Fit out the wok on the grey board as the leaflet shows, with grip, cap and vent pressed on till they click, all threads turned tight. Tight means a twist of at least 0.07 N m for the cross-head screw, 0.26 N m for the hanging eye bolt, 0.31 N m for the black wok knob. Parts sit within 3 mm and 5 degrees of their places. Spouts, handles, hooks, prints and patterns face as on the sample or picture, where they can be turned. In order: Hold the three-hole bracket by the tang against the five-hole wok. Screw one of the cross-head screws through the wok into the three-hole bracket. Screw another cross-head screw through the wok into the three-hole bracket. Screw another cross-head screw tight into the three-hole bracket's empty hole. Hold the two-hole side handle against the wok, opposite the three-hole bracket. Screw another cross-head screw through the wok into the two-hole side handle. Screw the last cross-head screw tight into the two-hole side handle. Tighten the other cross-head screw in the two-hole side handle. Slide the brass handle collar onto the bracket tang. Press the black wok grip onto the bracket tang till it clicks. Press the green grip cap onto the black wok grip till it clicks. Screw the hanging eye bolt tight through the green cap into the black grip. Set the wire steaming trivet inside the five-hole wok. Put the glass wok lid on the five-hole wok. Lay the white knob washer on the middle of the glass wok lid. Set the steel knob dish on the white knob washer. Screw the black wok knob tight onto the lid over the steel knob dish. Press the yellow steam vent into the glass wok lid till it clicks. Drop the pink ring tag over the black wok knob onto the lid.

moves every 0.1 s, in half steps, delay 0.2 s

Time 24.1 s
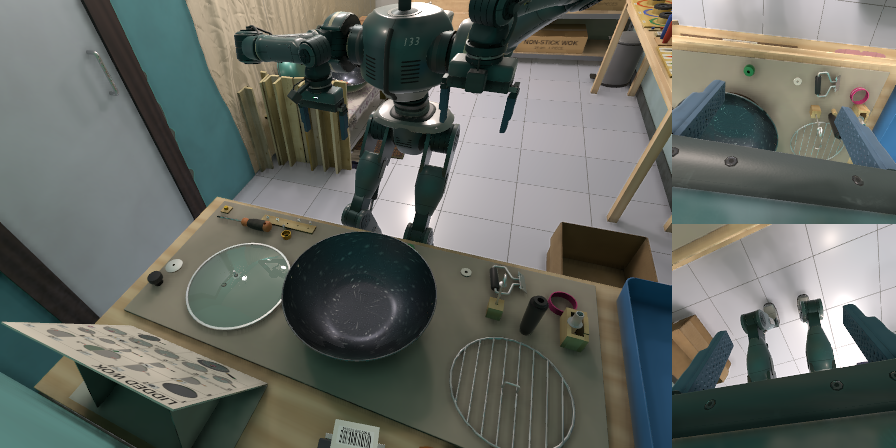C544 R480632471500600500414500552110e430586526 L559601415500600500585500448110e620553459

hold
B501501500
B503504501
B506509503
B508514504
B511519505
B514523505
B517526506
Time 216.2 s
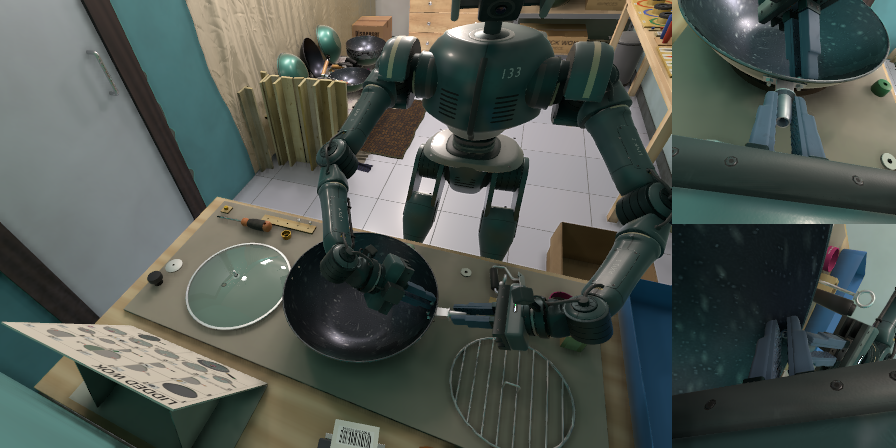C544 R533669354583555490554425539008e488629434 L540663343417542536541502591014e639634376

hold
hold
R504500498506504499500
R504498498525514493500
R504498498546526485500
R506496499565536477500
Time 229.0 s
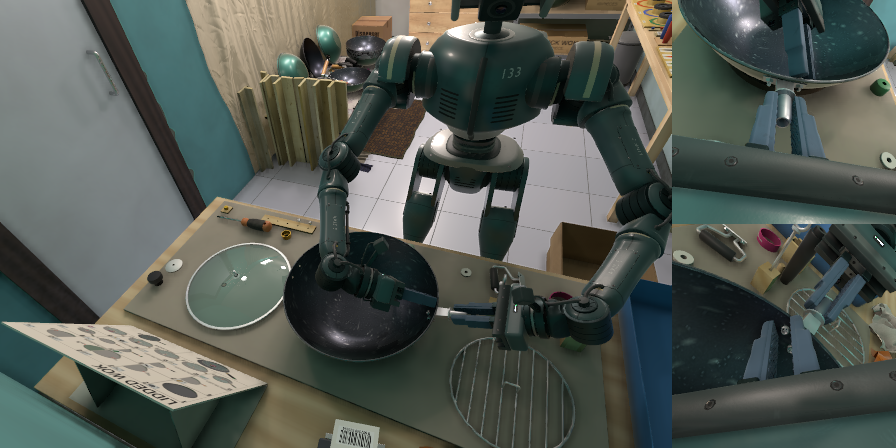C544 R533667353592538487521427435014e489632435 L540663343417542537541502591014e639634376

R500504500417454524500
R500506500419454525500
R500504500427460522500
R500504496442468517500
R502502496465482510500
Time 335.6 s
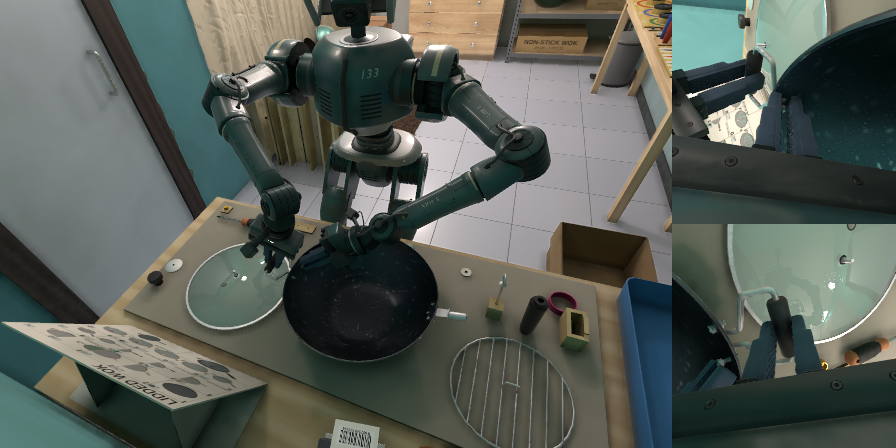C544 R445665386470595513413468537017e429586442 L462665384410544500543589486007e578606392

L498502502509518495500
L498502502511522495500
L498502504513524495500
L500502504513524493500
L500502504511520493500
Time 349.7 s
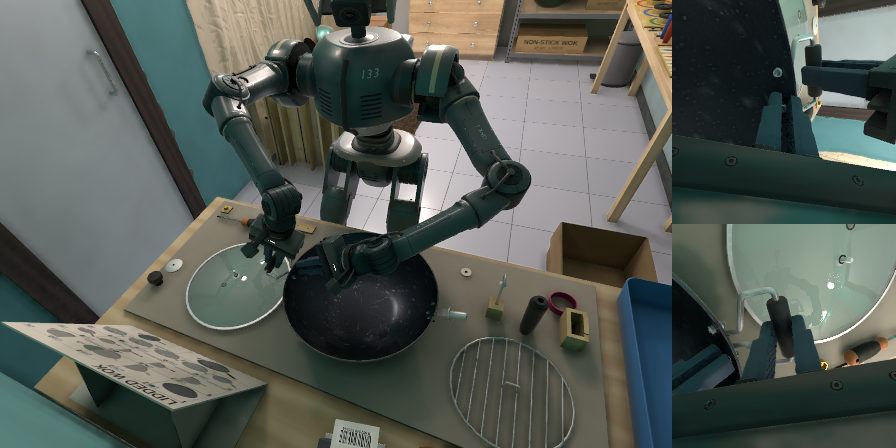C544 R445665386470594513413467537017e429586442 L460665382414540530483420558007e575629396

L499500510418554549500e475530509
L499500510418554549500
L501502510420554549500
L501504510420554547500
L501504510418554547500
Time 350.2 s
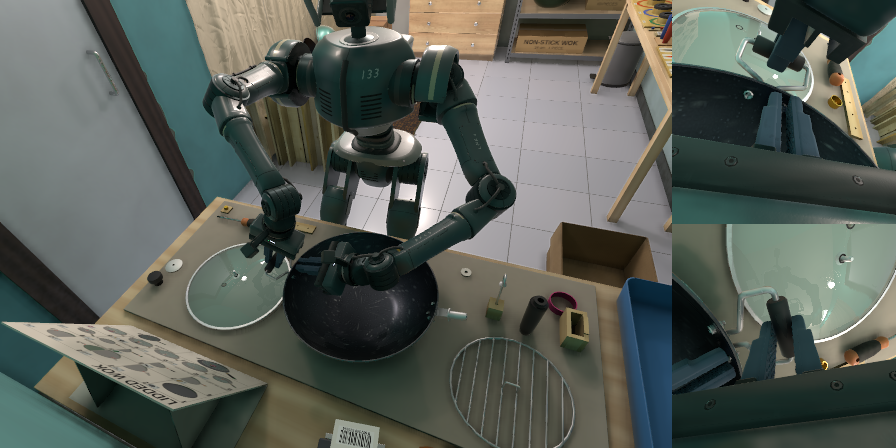C544 R445665386470594513413467537017e429586442 L460664383416532544542488590007e570639399

L501504510418554547500
L503506508420556547500
L503506508420556549500
L501508506420554547500
L502508504429548540500
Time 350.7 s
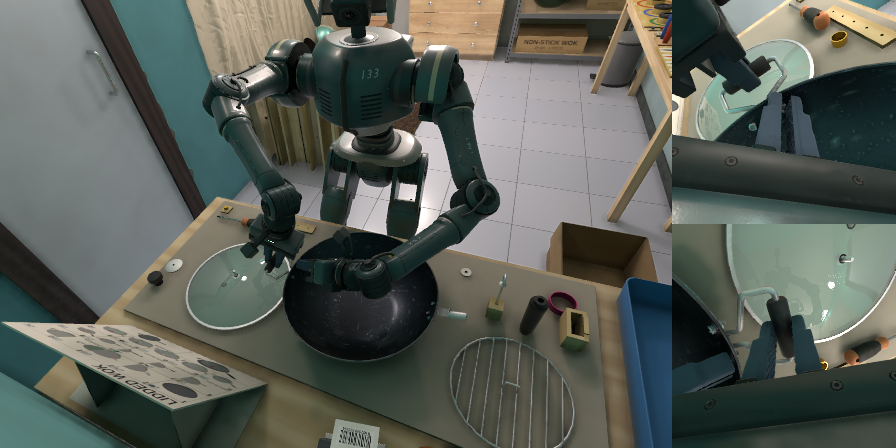C544 R445666387470595513413468537017e429586442 L461665385425537556563566541007e562641399

L502506504444538532500
L500504504470522519500
L500504504489510507500
hold
hold
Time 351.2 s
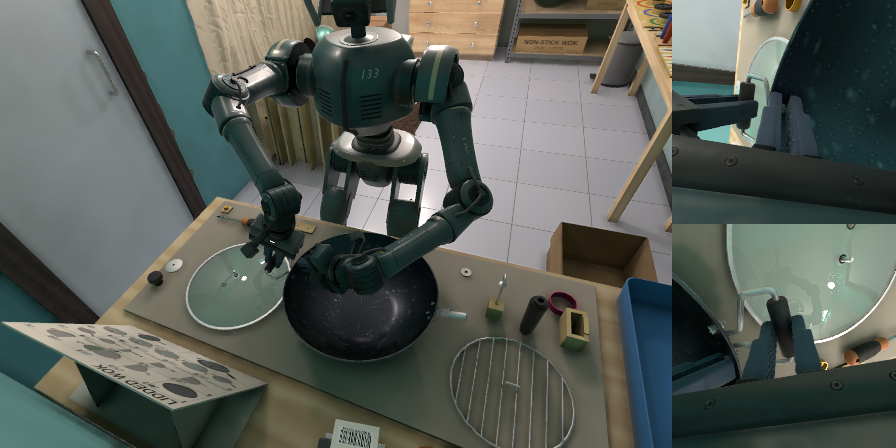C544 R445665387470595513413467537017e429586442 L462666385432547557541588476007e559640399

L500502504502502500508
hold
hold
hold
L500502502504498496500
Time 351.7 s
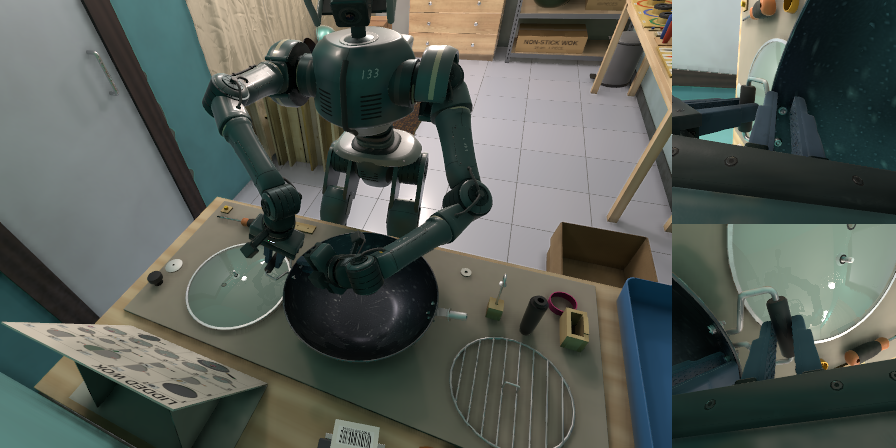C544 R445666386470595513413468537017e429586442 L461666385433547558540588474015e559640399

L500500502524486487500
L500500502545472475500e508498499
L498498500565458463500
L498498498576452455500
L498496498582450451500
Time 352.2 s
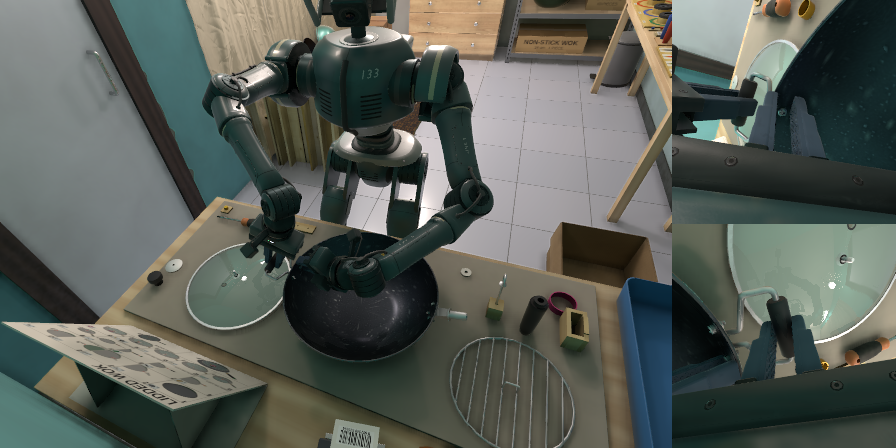C544 R445666386471595513413468537017e429586442 L461665385430542558552586500015e559640399

L496496498582448451500
L496496496582448451500
L496498498584448453500
L494498497584448453500
L494498497582448453500
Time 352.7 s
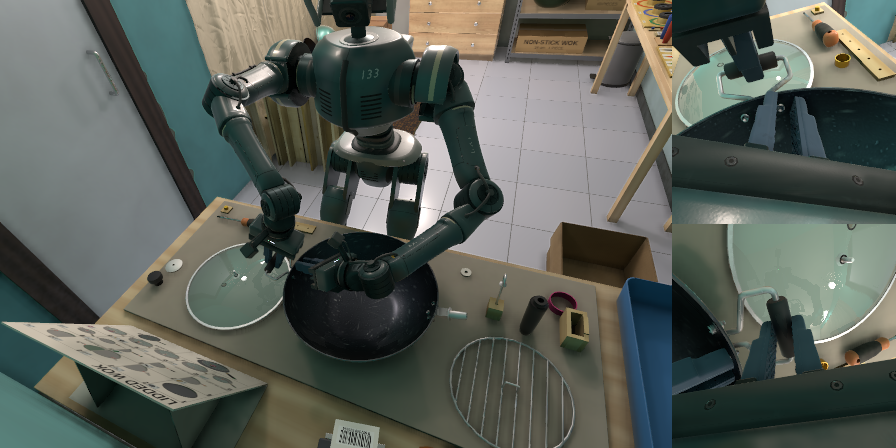C544 R445665386471595513413468537017e429586442 L461665384420532551560528575015e565641399

L494498497582450453500e527472491
L494498497582448453500
L496500498582448451500
L498502498582448453500
L498502496582448453500
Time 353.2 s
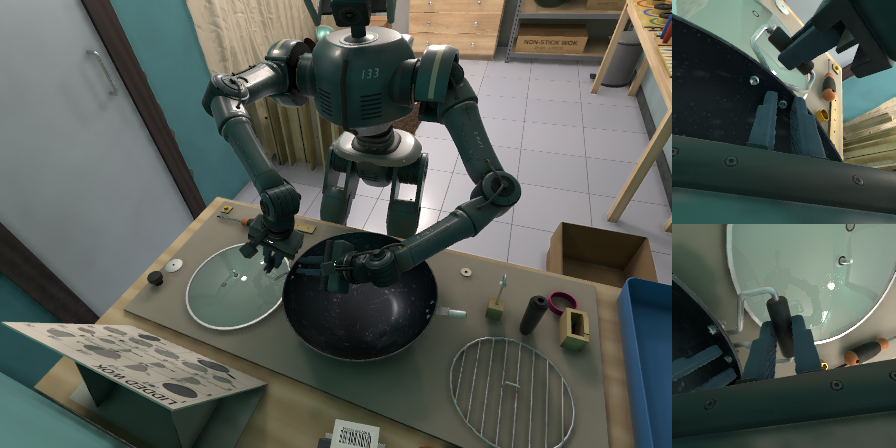C544 R445665386470595513413468537017e429586442 L460665383414535537513445583015e573636398

L500504496582448451500
L502506496582448451500
L504506496582448451500
L504504498582448453500e482434482
L504502498582446453500
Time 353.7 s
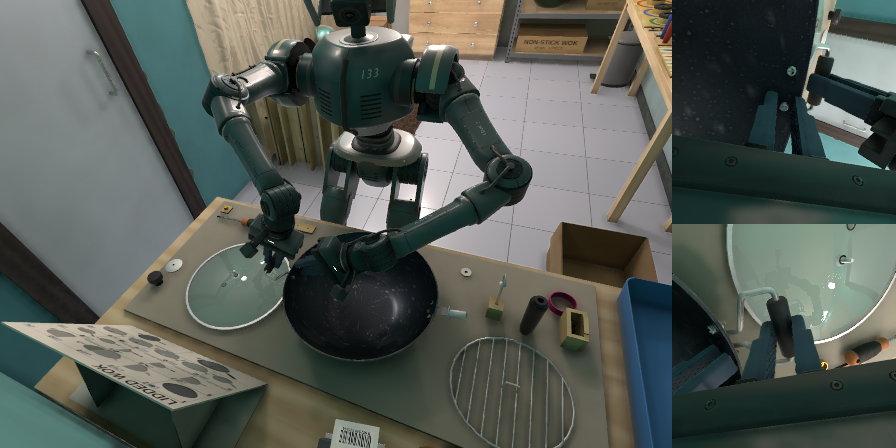C544 R445665386470595513413468537017e429586442 L460666383417548528455412516015e574623394

L506504501582448451500
L504504500584448452500
L504502502584448452500
L504500504582448453500
L504500504580448453500
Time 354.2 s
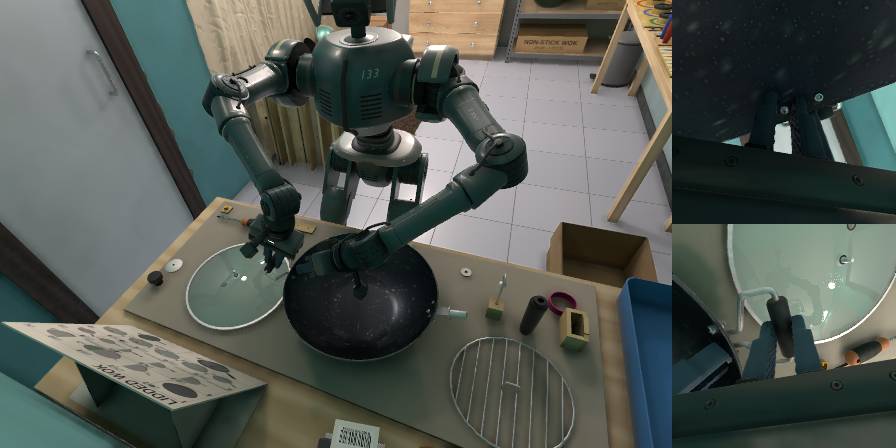C544 R445665386471595513413468537017e429586442 L461667383426559532438459434015e568608390

L504500504582450453500
L504498504582450453500
L501498506580450453500
L499496506571456458500
L500498504556464468500
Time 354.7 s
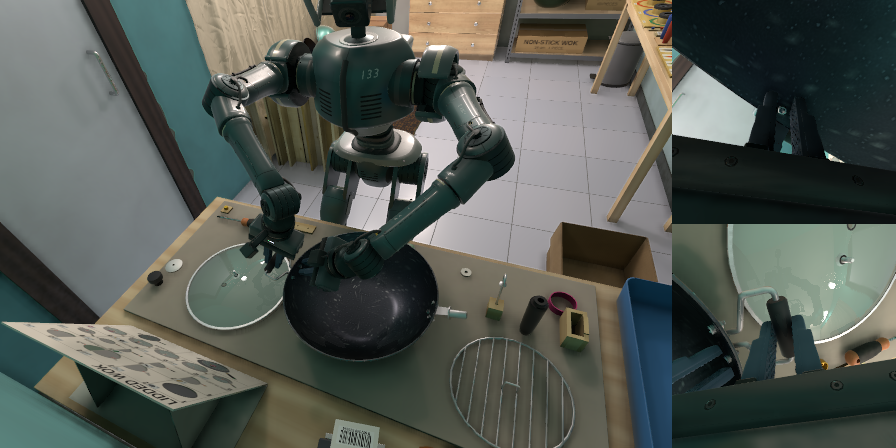C544 R445665386471595513413468537017e429586442 L462667384435560547477543413015e559602389

L500498502532480482500
hold
hold
L502502500500500500500
L502500500500500500496
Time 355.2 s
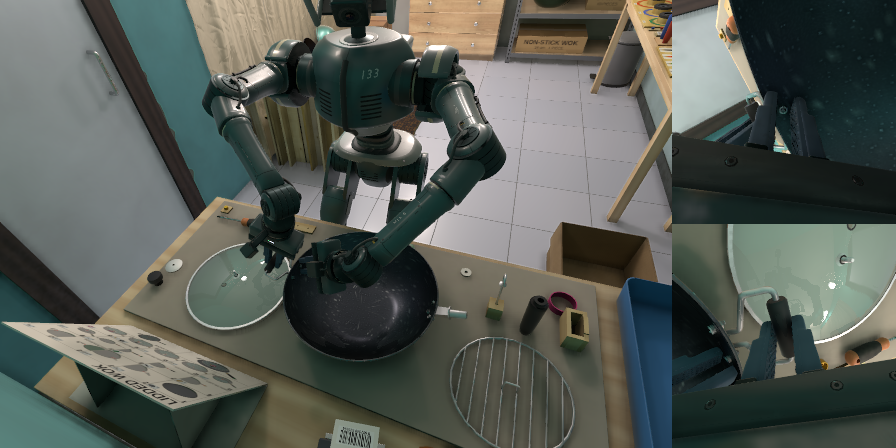C544 R445665386471595513413468537017e429586442 L462667385436555553505572431015e555601389

hold
L500502500500500500497
hold
L500502500496502504497
L500502500476514513500
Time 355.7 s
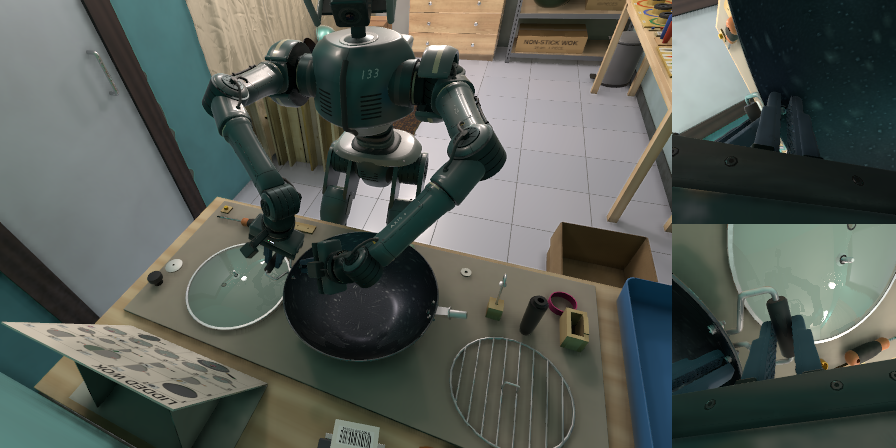C544 R445665386471595513413468537017e429586442 L462667385435555553505572431008e555601389

L500504498455528525500
L500504498437540537500
L498504496424548543500
L498502496420550547500
L498502498418552547500
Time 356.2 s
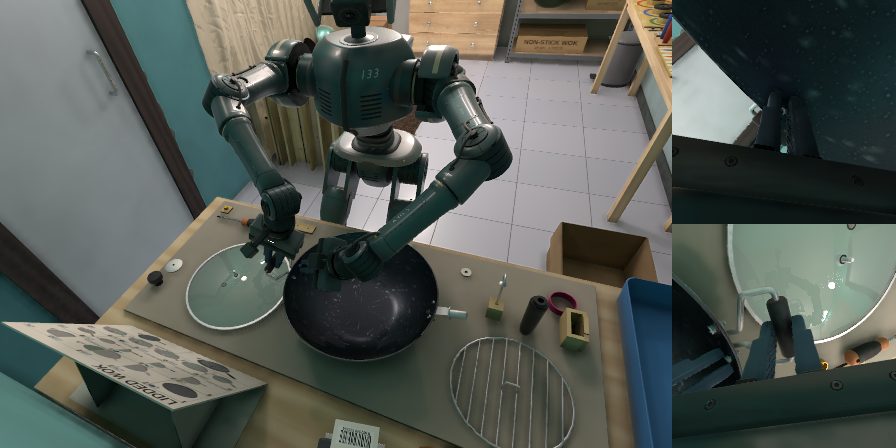C544 R445665386470595513413468537017e429586442 L462667384434560546475540412007e558602389

L496502498418552547500e530518502
L496500500420552547500
L496500500420554547500
L496498502418554547500
L496498504418554547500
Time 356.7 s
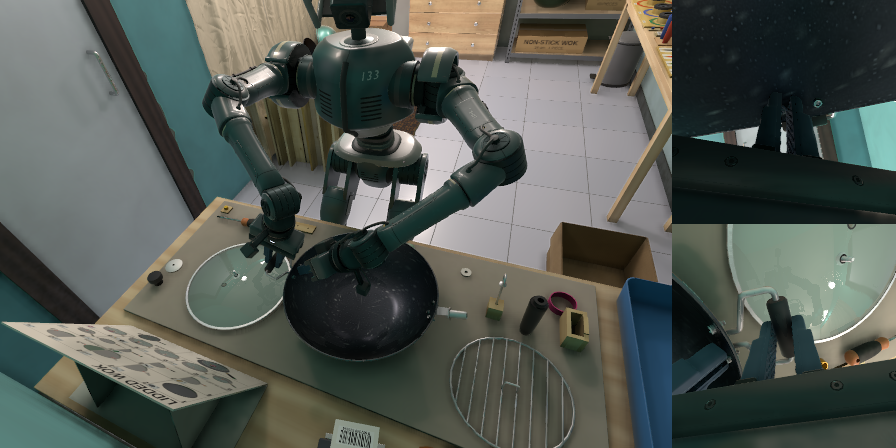C544 R445665387471595513413468537017e429586442 L461667383426560531438456435007e566606390

L495498505420554547500
L497498506420554547500
L497498508420554547500
L497500508420554547500
L499500510420554547500
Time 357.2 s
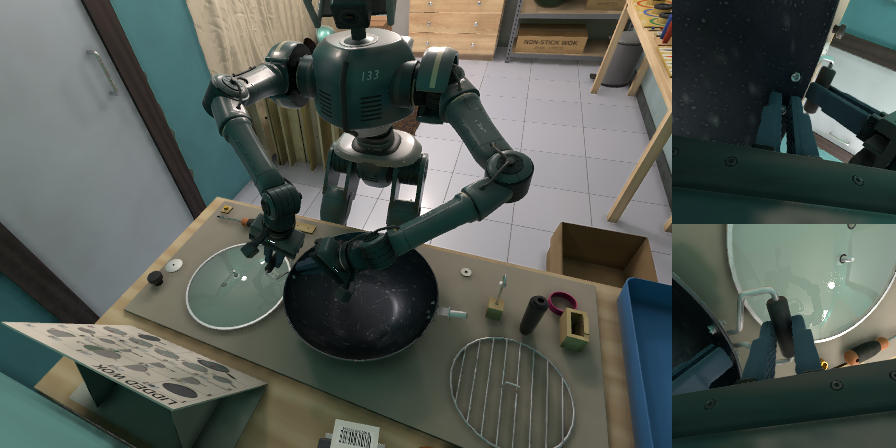C544 R445665387470595513413468537017e429586442 L460666382416547527456412518007e574620393

L499500510420554547500
L501502510420554547500
L501502512420554547500e478538516
L501504510420554547500e472530513
L503506510420554547500e469528510
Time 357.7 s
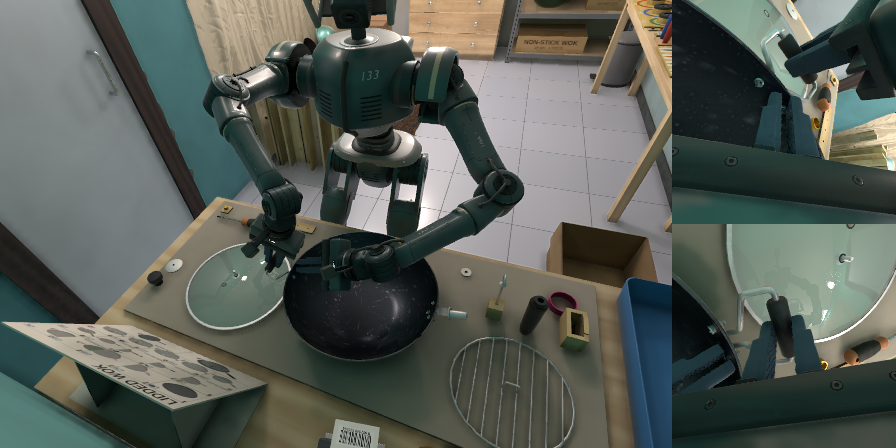C544 R445665387470594513413467537017e429586442 L460664383413534536514448584007e574635398

L503506510420554547500e467522506
L503508510420554547500
L503508508420554547500
L503510508420554545500
L503510506418554545500
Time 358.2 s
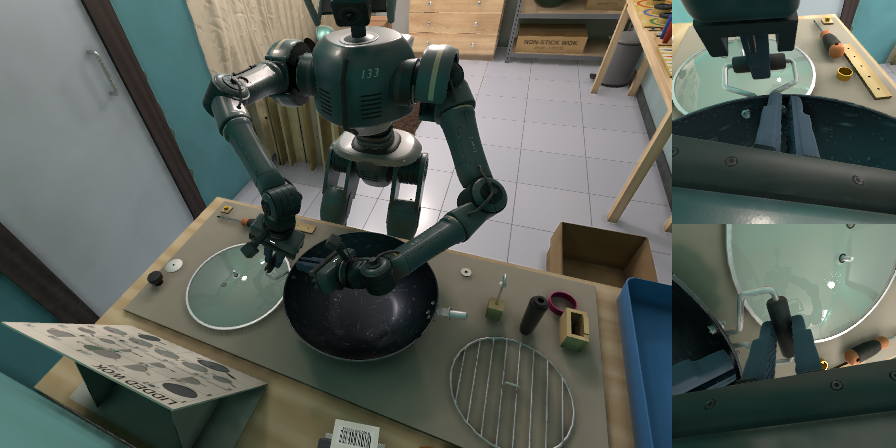C544 R445666387470595513413467537017e429586442 L460664385420532550559531574007e567641400

L504510504418554547500
L502510502420552545500
L502510502431546538500
L500508502444538532500
L500506502468524518500
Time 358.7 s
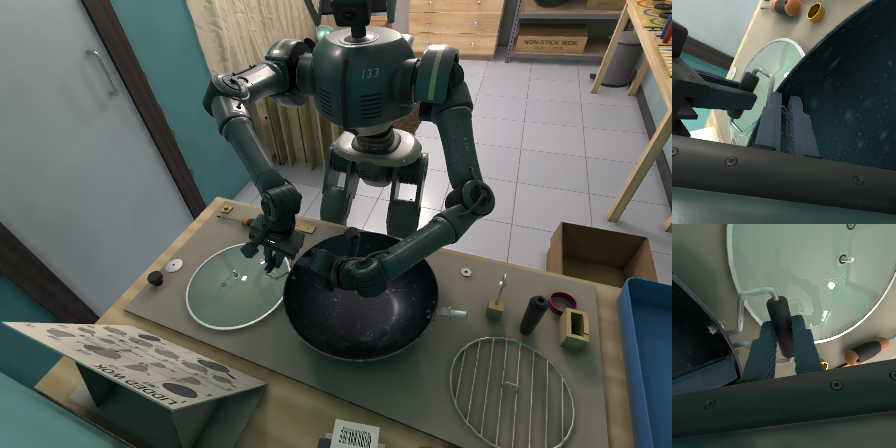C544 R445665386470595513413467537017e429586442 L462665385430543557551586499007e560641399

hold
hold
L498504504502500500508
hold
hold
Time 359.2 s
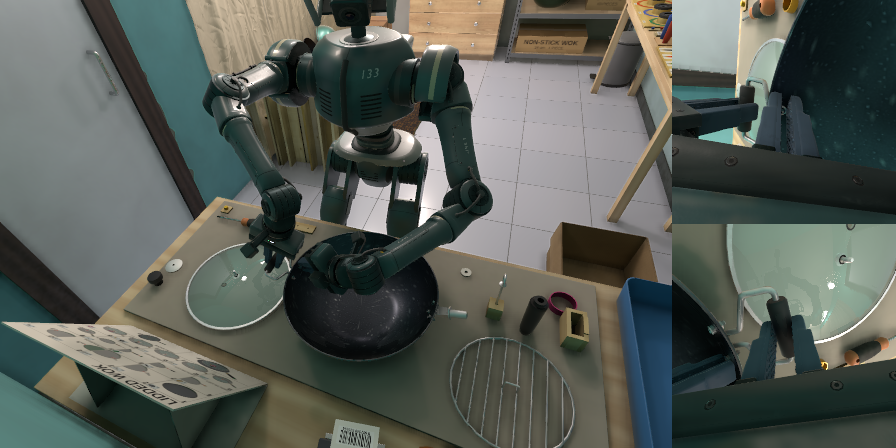C544 R445665386470595513413467537017e429586442 L462666385433547557540588474007e559640399

hold
L502504500504498496500
L500502502524486485500
L500500502545472473500
L500500500567460462500
L500498500580452453500e516500500
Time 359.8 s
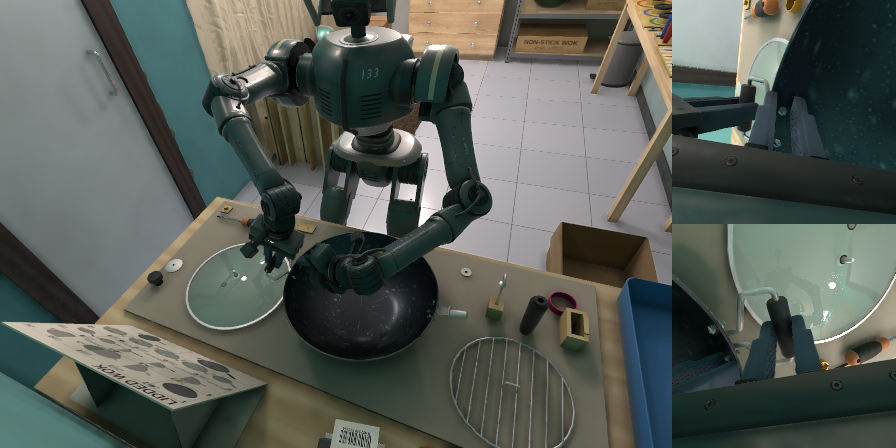C544 R445666386471595513413468537017e429586442 L461666385432545558543588481015e559641399

L498498498584448452500
L496498496584448452500
L496498496584448452500
L496500496582448451500
L496498498582448453500
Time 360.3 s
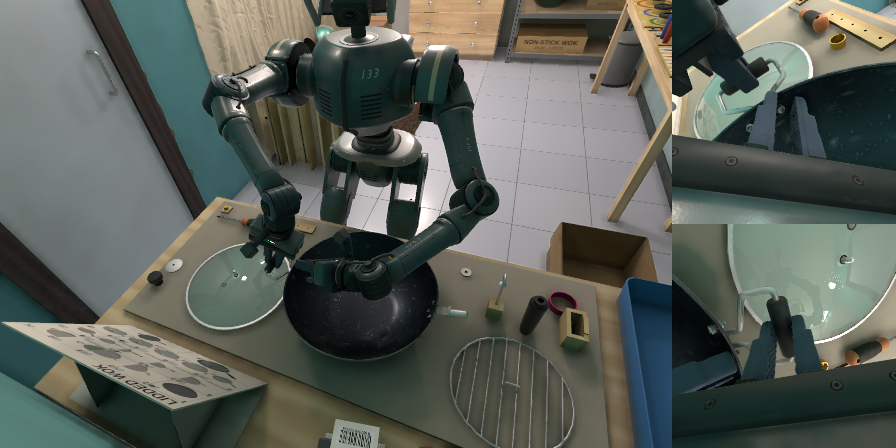C544 R445666386470595513413468537017e429586442 L461665385423534555564552557015e563641400

L496498498584450453500
L496498498584450453500e527474491
L494500497582448453500
L496500498582448451500
L496502498582448451500
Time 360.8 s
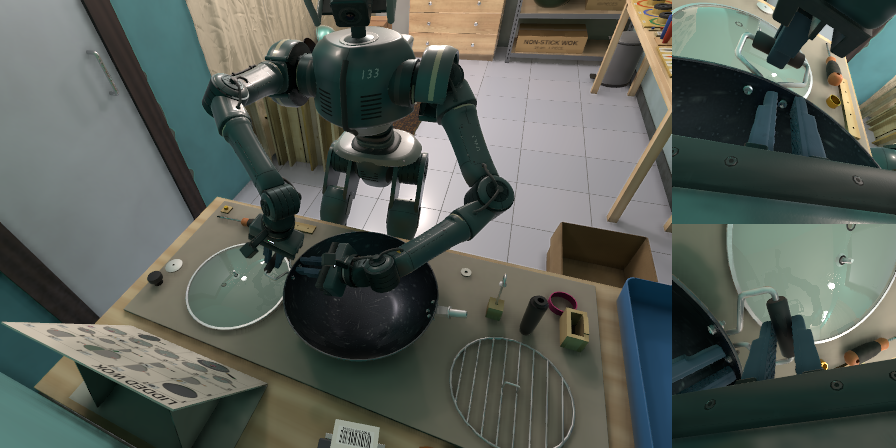C544 R445665386470595513413468537017e429586442 L460665383415532541531468589015e571639399

L498502496582448453500
L500504496582448453500
L502506496582448451500
L504506498582448451500e486432478
L504506498582448451500
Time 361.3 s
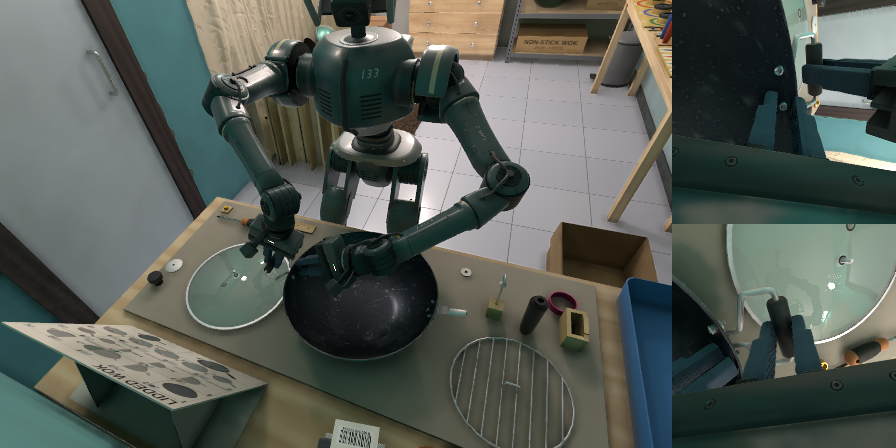C544 R445665386470595513413468537017e429586442 L460666383414543529471414541015e575627395

L504504498582448453500
L506504499582446453500
L506502503582448451500
L504502502584448452500
L504500502582448453500
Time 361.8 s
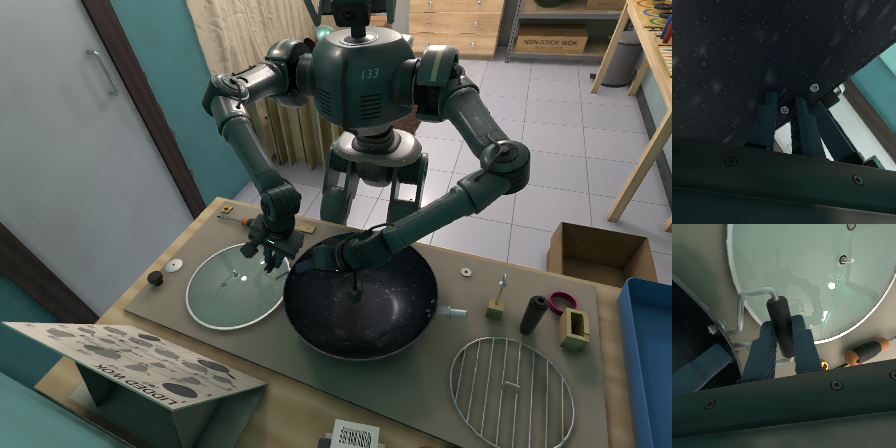C544 R445665386470595513413468537017e429586442 L461667383423557529437437455015e570611391

L504500504582448453500
L503498506582450453500
L501498506582450451500
L502498504580450453500
L502498504571456460500
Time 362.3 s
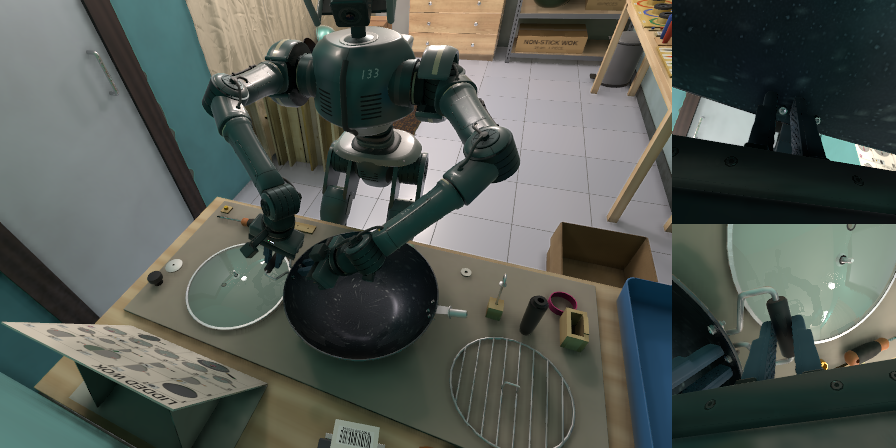C544 R445665386470595513413468537017e429586442 L462667384433561542460518410015e561603389

L500498504556464468500
L500500502532480482500
L500500500
hold
L500500500500500500500
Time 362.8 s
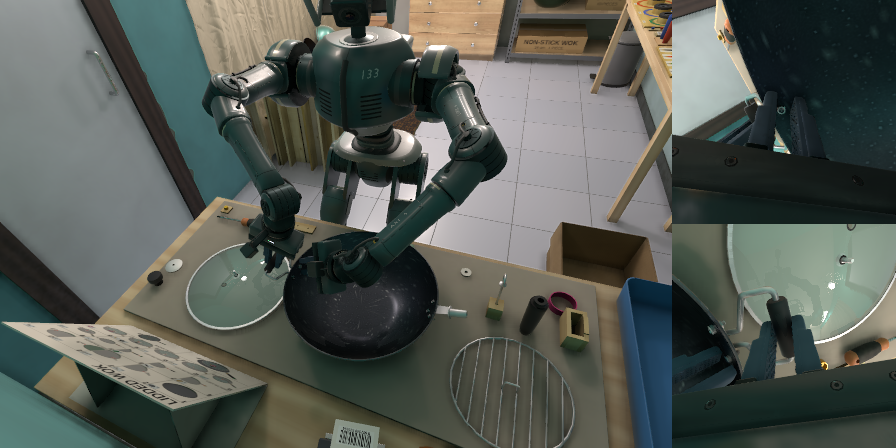C544 R445665386470595513413468537017e429586442 L462667385435555553504572430015e555602389

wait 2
L500498502500500500496
L502498504
L502498502500500500497
L500500500496502502497
L500500498476514513500
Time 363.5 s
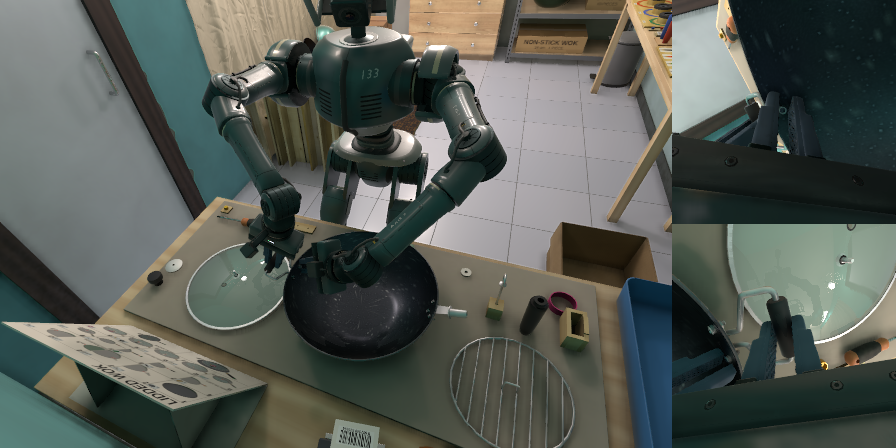C544 R445665386470595513413468537017e429586442 L462667385435555553505572431011e555602389

L500502498455528527497
L498502498437540537500
L496502500426548544500
L496502502437540537500
L498500504468522518500
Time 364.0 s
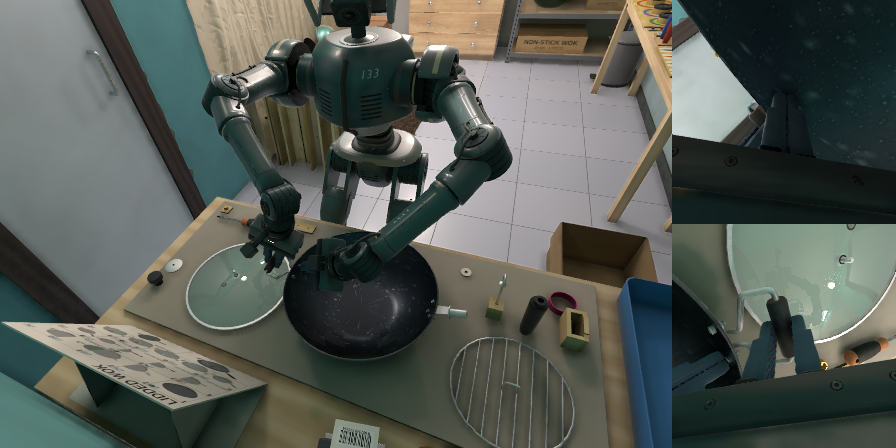C544 R445665387470595513413468537017e429586442 L462667384435559547482548414000e558602389

hold
hold
R500500500500500500500 L500500500500500500500
hold
hold
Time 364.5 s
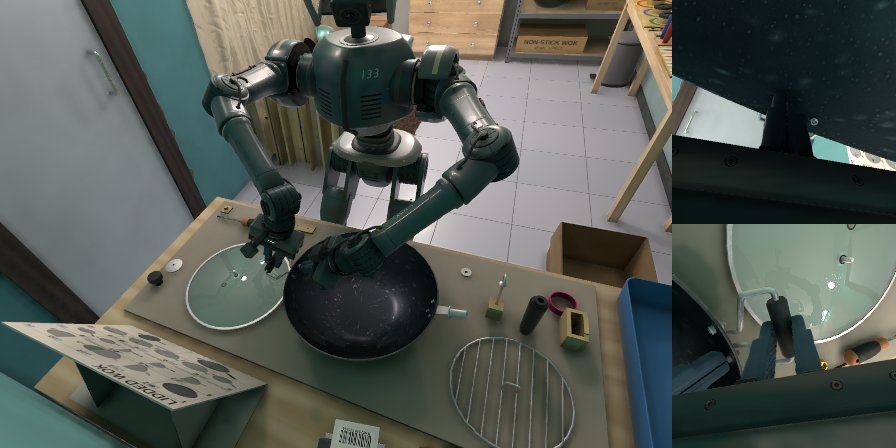C544 R445665387470595513413468537017e429586442 L462667384433562541460517410000e561603389

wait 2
L506498497500500500526
L513494493504498498500
L513492495521486488500
L508494499543474479500
L504496502556466470500
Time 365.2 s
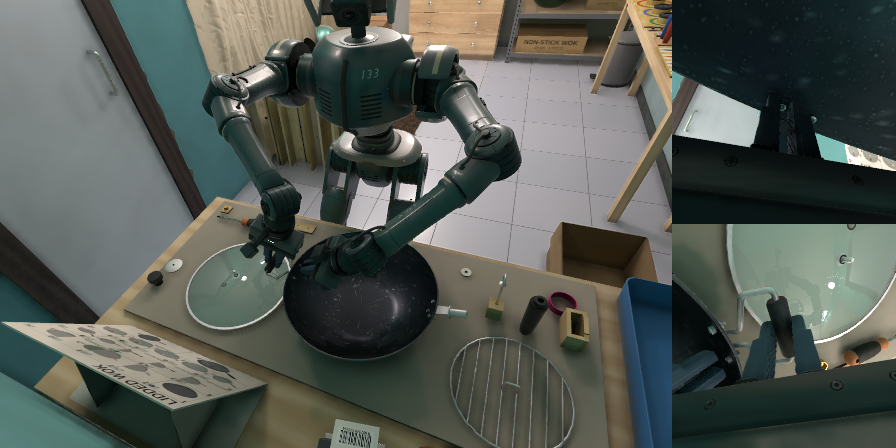C544 R445666386470595513413468537017e429586442 L463666383433561542462520410014e562603389

L504498504558464467500
L502496504554468468500
L500498504545474473500
L500500502526484485500
L500502500509494495500
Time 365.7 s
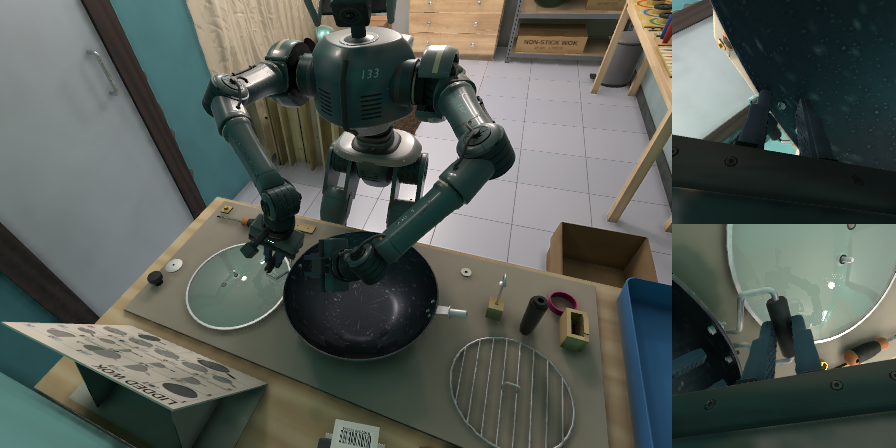C544 R445666387470595513413468537017e429586442 L464665384435556552499567426026e559601389

L500500500
hold
L500500500500500500496
L498500502
L496502504500500500496
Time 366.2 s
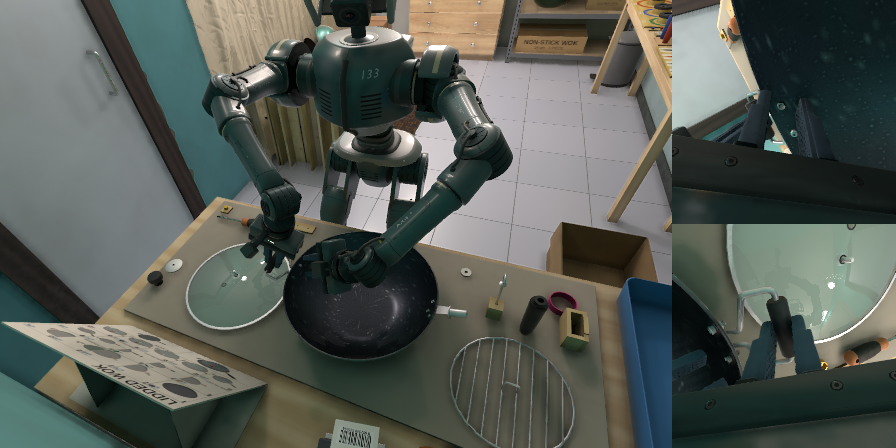C544 R445666386470595513413468537017e429586442 L464666384435555553505572431025e558602389

L493504505
L494504503498500500497
L494504503
L493504505
L493504505
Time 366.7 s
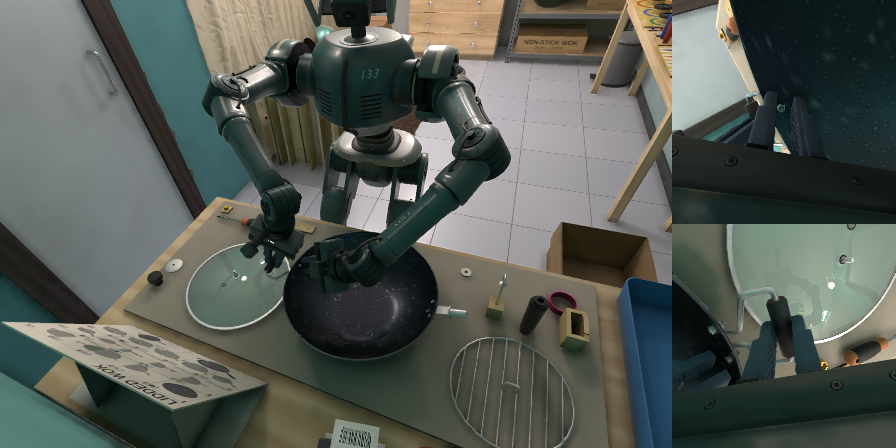C544 R445666386470595513413468537017e429586442 L463666385435555552505572431015e557602389

L494502503
hold
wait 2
L500500498500500500496
hold
hold
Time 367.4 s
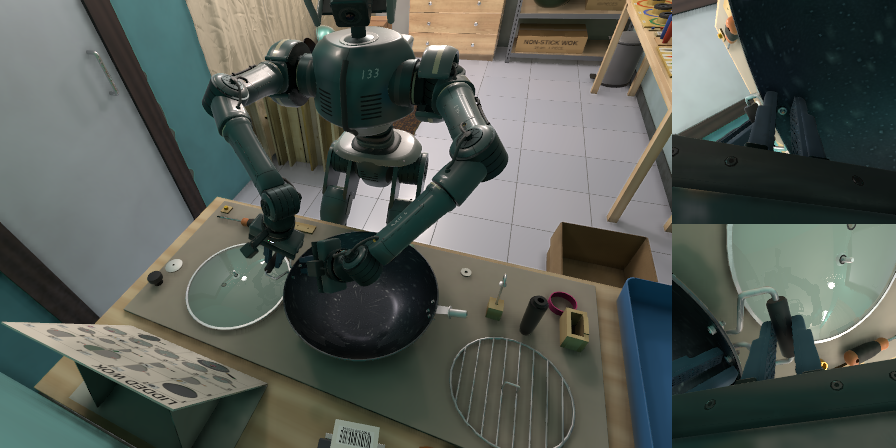C544 R445666386470595513413468537017e429586442 L462667385435555552506572431015e556602389

L498500500500502500497
hold
L500500500500500500497
hold
hold
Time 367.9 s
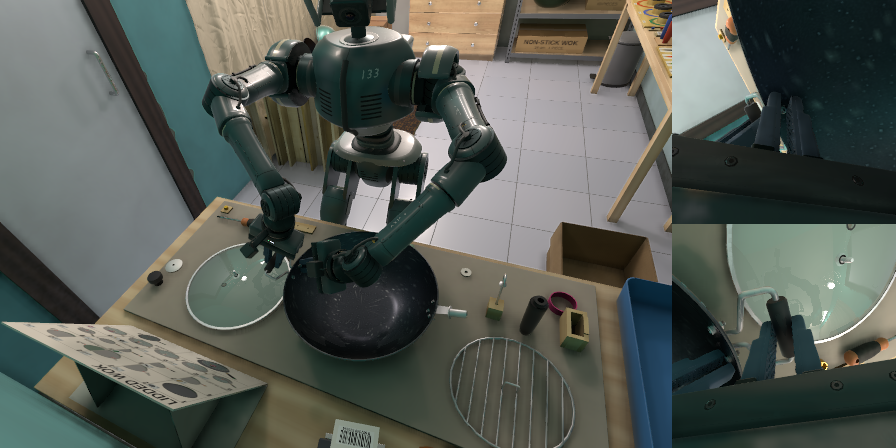C544 R445666386470595513413468537017e429586442 L462667385436555553505572431008e555602389

hold
hold
L500502500489508507500
L500502498467520520500
L498504498444534532500
L498504496427546542500
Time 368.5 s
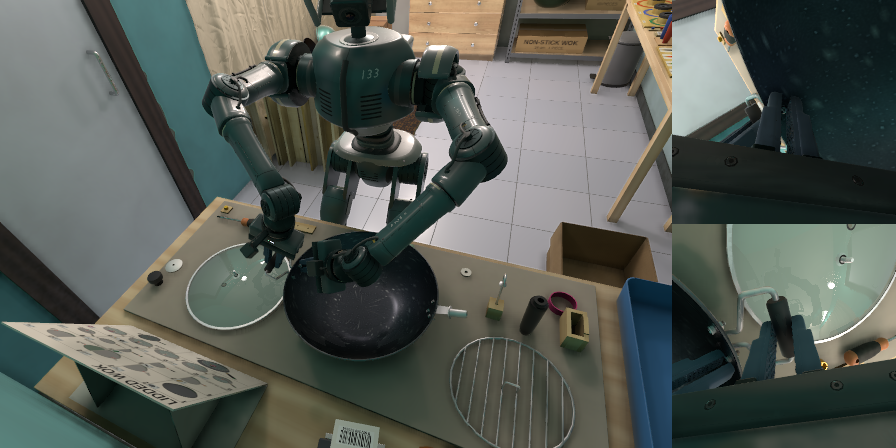C544 R445666387470595513413468537017e429586442 L462667385436556552500568426007e555602389

L498504496420552547500
L496502496418552549500
L496502498418552549500
L496500498418552547500
L496500500418554547500
